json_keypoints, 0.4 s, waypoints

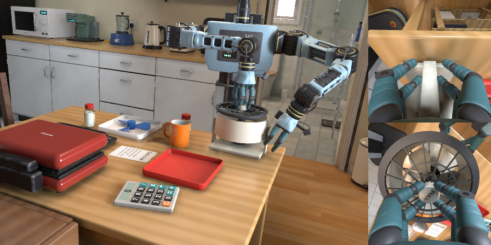R 452 42 181, 0 0 -100, 93 36 0, 15, tips 20 -16 129, 19 15 130, -19 14 130, -19 -16 130. L 479 169 51, -9 -43 -90, 98 -22 0, 45, tips 19 31 131, 19 -30 131, -19 -21 131, -19 21 131. Base. Camera 1735 33 498, -94 -15 -30, -18 98 6
{"right": {"points": [451.3, 41.6, 301.0, 435.5, 35.5, 180.9, 467.7, 48.0, 181.0], "thumb": [19.6, -15.9, 129.0], "index": [18.6, 14.9, 130.3], "middle": [-18.6, 13.6, 130.1], "ring": [-18.6, -15.6, 130.5]}, "left": {"points": [490.8, 219.9, 159.0, 511.0, 161.7, 51.1, 447.9, 175.8, 51.0], "thumb": [18.6, 30.6, 131.2], "index": [18.6, -30.3, 131.1], "middle": [-18.6, -21.0, 130.8], "ring": [-18.6, 21.3, 130.9]}, "base": [0.0, 0.0, 0.000]}

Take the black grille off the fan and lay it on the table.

{"right": {"points": [451.1, 40.7, 308.2, 441.9, 37.2, 188.2, 460.6, 44.5, 188.3], "thumb": [18.6, 17.1, 109.0], "index": [18.6, -33.2, 86.8], "middle": [-18.6, -32.8, 87.4], "ring": [-18.6, 32.9, 86.1]}, "left": {"points": [490.9, 220.1, 157.0, 511.1, 161.4, 49.2, 447.5, 176.3, 48.9], "thumb": [18.6, 30.6, 130.8], "index": [18.6, -30.9, 131.4], "middle": [-18.6, -0.5, 123.1], "ring": [-18.6, 0.8, 123.2]}, "base": [0.5, 0.3, 0.000]}
